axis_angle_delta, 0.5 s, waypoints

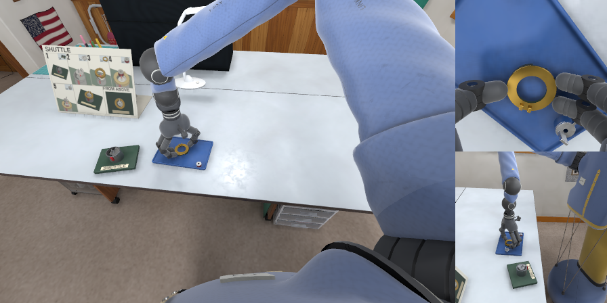R 678 35 13, 0 0 -100, -33 94 0, 53, tips 0 -39 163, 15 37 164, -15 37 164. Base. Camera 132 -22 611, 62 -16 -77, -25 -97 0

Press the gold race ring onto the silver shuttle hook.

position: 0.0 0.0 0.0; gripper: 3.1; thumb: 0.0 1.4 -0.4; index: 0.0 -1.1 -0.6; middle: 0.0 -1.3 -0.6
base: 0.0 0.0 0.0
